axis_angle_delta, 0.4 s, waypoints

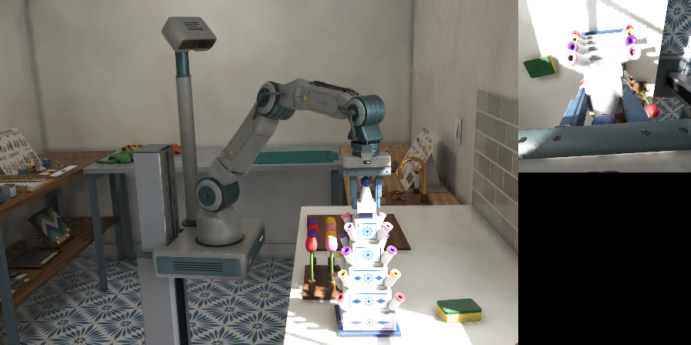R 526 -351 1229, 0 0 -100, -99 -12 0, 43. Base. Camera 520 -1629 1608, -19 96 -23, 98 18 -4

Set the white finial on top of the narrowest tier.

position: 0.0 0.0 -1.0; gripper: 3.3
base: 0.0 0.0 0.0
